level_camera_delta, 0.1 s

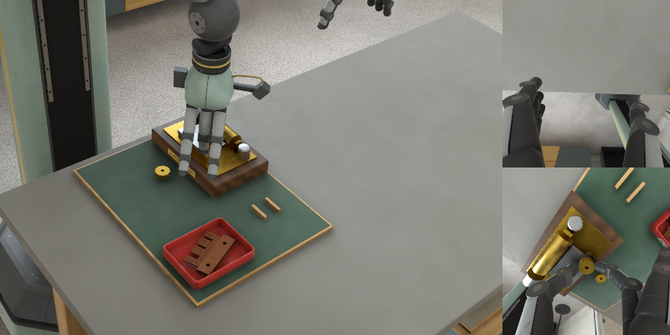R -13 748 940, 0 100 0, -9 0 -100, 22, tips 0 -20 145, 23 102 129, 0 20 147, -23 103 129. L 254 652 1242, 0 100 0, -80 0 -60, 126, tips 0 76 145, 23 -74 147, 0 -74 147, -23 -74 147. Base. Camera 830, 6 65 76, 100 -8 0

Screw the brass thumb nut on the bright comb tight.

R500501499499543500482t500508497i500494505m500487495r500493505 L500500500 B500500500
